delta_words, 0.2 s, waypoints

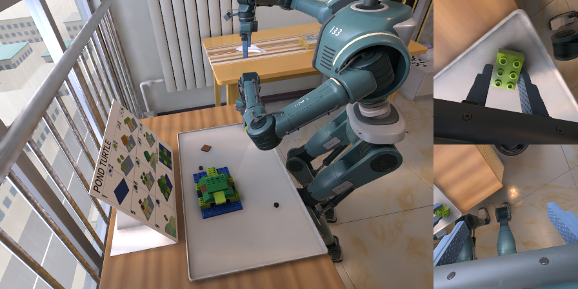R 95 445 1167, 0 100 0, 20 0 98, 110. L 85 676 913, 0 100 0, 76 0 -65, 36. Base. Camera 700, -5 64 77, 100 8 0

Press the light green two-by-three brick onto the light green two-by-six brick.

R right 0 L left 3 up 19 near 5 ccw 1 close 35 B500500500
